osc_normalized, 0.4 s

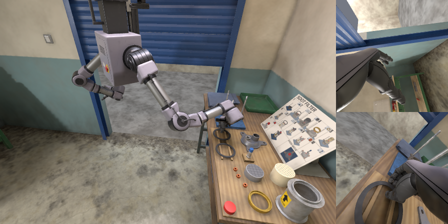R 495 -436 880, 3 4 -100, 64 77 5, 23, tips 15 28 125, 22 66 125, 5 66 126, -11 40 66, -27 38 60. L -87 463 889, -83 26 -49, -21 -96 -16, 96, tips 15 12 123, 26 -105 124, 5 -106 125, -16 -106 122, -40 -102 103. Base. Camera -248 -934 1543, 45 71 -54, 85 -52 1

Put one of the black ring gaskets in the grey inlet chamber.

[-0.003, 0.005, -0.029, 0.000, 0.000, 0.000, 0.52, 0.000, 0.000, 0.000, 0.000, 0.000, 0.000, 0.000, 0.000, 0.000, 0.000, 0.000, 0.000, 0.000, 0.000, 0.000, 0.000, 0.000, 0.000, 0.000, 0.000, 0.000, -1.00, 0.000, 0.000, 0.000, 0.000, 0.000, 0.000, 0.000, 0.000, 0.000, 0.000, 0.000, 0.000, 0.000, 0.000, 0.000, 0.000, 0.000, 0.000]
